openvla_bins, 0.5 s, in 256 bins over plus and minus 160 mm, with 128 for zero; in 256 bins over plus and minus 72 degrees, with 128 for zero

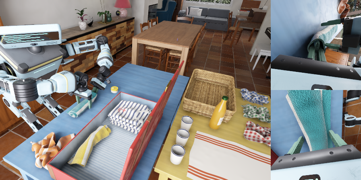R -350 99 1153, -5 84 54, -90 -27 33, 88. L -312 41 1221, -38 88 -27, -58 -46 -68, 8. Base. Camera 740, 4 -84 -54

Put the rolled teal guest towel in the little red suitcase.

128 130 129 128 129 127 110 128 128 128 128 128 128 12 128 128 128
